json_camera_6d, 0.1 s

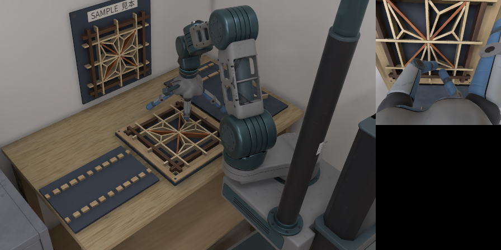R -4 -43 1438, -4 76 65, 1 -65 76, 9, tips 0 -14 158, 129 0 133, 0 14 158, -126 0 136. Base. Camera 1759, 5 -77 -64
{"arm": {"position": [-0.004, -0.043, 1.438], "rotation": [-0.999, -0.033, -0.020, 0.007, -0.646, 0.764], "gripper": 0.009, "thumb": [0.000, -0.014, 0.158], "index": [0.129, 0.000, 0.133], "middle": [0.000, 0.014, 0.158], "ring": [-0.126, 0.000, 0.136]}, "base": [0.000, 0.000, 0.000]}

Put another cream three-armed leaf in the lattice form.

{"arm": {"position": [0.022, -0.061, 1.447], "rotation": [-0.979, 0.101, -0.179, -0.201, -0.640, 0.742], "gripper": 0.009, "thumb": [0.000, -0.014, 0.158], "index": [0.128, 0.000, 0.133], "middle": [0.000, 0.014, 0.158], "ring": [-0.125, 0.000, 0.136]}, "base": [0.000, 0.000, 0.000]}
